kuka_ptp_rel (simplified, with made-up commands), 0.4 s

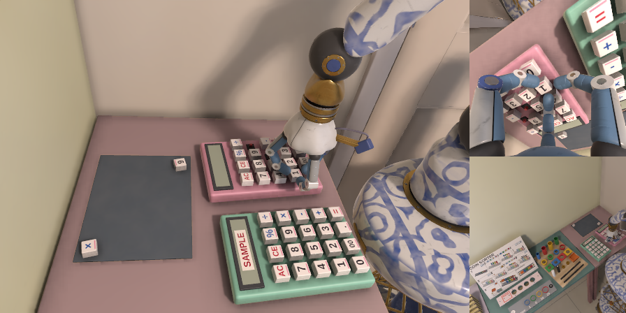R joints -22 9 -37 139 10 34 -54, 338 -64 42, -1 0 -100, 85 52 -1, 25, tips 0 -22 133, 16 9 132, -18 12 133. Torso joints 516. Base. Camera 561 385 505, -16 -73 -67, -99 11 11

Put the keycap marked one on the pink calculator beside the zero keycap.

PTP_REL {A1 -0.27, A2 -0.98, A3 -0.39, A4 -0.37, A5 -1.23, A6 1.10, A7 0.93}
SET_thumb({thumb_x 0.0, thumb_y 2.6, thumb_z -0.1})
SET_index({index_x -1.4, index_y -0.5, index_z 0.5})
SET_middle({middle_x 1.6, middle_y -1.4, middle_z -0.3})
